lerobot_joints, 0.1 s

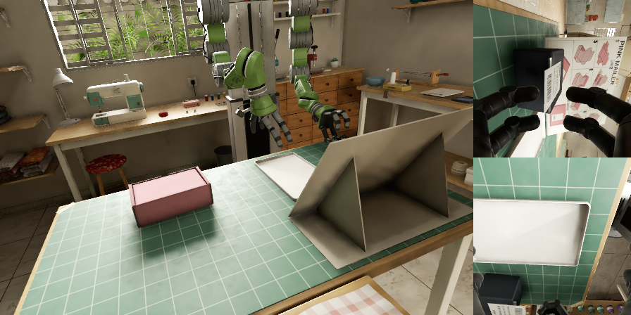R joints -2 -11 59 61 142 138 -55, 497 -126 125, 0 23 -97, -99 -16 -3, 126, tips 19 -91 135, 18 92 135, -18 92 135, -18 -92 135. L joints -19 -29 11 101 112 25 59, 512 139 94, 96 2 -29, 29 0 96, 27, tips 19 22 131, 18 -21 131, -18 -21 131, -18 21 131. Torso joints 832. Base. Camera 1313 -424 453, -89 19 -41, 25 96 -9
{"right_j1.pos": -1.9, "right_j2.pos": -11.3, "right_j3.pos": 59.0, "right_j4.pos": 60.9, "right_j5.pos": 141.5, "right_j6.pos": 137.8, "right_j7.pos": -55.4, "right_grip.pos": 100, "right_thumb_x.pos": 18.7, "right_thumb_y.pos": -91.3, "right_thumb_z.pos": 134.9, "right_index_x.pos": 18.4, "right_index_y.pos": 91.9, "right_index_z.pos": 135.1, "right_middle_x.pos": -18.4, "right_middle_y.pos": 92.0, "right_middle_z.pos": 135.0, "right_ring_x.pos": -18.4, "right_ring_y.pos": -91.7, "right_ring_z.pos": 135.0, "left_j1.pos": -18.7, "left_j2.pos": -28.6, "left_j3.pos": 11.0, "left_j4.pos": 100.7, "left_j5.pos": 111.7, "left_j6.pos": 25.4, "left_j7.pos": 59.4, "left_grip.pos": 21, "left_thumb_x.pos": 18.7, "left_thumb_y.pos": 21.6, "left_thumb_z.pos": 130.5, "left_index_x.pos": 18.4, "left_index_y.pos": -21.2, "left_index_z.pos": 130.6, "left_middle_x.pos": -18.4, "left_middle_y.pos": -20.9, "left_middle_z.pos": 130.6, "left_ring_x.pos": -18.4, "left_ring_y.pos": 21.0, "left_ring_z.pos": 130.8, "t1.pos": 832.2, "forward.pos": 0.0, "left.pos": 0.0, "turn_left.pos": 0.0}

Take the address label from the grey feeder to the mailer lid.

{"right_j1.pos": -1.9, "right_j2.pos": -11.3, "right_j3.pos": 59.0, "right_j4.pos": 60.9, "right_j5.pos": 141.5, "right_j6.pos": 137.9, "right_j7.pos": -55.4, "right_grip.pos": 100, "right_thumb_x.pos": 18.7, "right_thumb_y.pos": -91.3, "right_thumb_z.pos": 134.9, "right_index_x.pos": 18.4, "right_index_y.pos": 91.2, "right_index_z.pos": 134.8, "right_middle_x.pos": -18.4, "right_middle_y.pos": 91.1, "right_middle_z.pos": 134.7, "right_ring_x.pos": -18.4, "right_ring_y.pos": -91.1, "right_ring_z.pos": 135.4, "left_j1.pos": -18.8, "left_j2.pos": -19.0, "left_j3.pos": -2.3, "left_j4.pos": 98.1, "left_j5.pos": 77.5, "left_j6.pos": 23.1, "left_j7.pos": 95.2, "left_grip.pos": 21, "left_thumb_x.pos": 18.7, "left_thumb_y.pos": 21.6, "left_thumb_z.pos": 130.5, "left_index_x.pos": 18.4, "left_index_y.pos": -20.7, "left_index_z.pos": 130.7, "left_middle_x.pos": -18.4, "left_middle_y.pos": -21.1, "left_middle_z.pos": 130.7, "left_ring_x.pos": -18.4, "left_ring_y.pos": 21.2, "left_ring_z.pos": 130.9, "t1.pos": 832.2, "forward.pos": 0.0, "left.pos": 0.0, "turn_left.pos": 0.0}
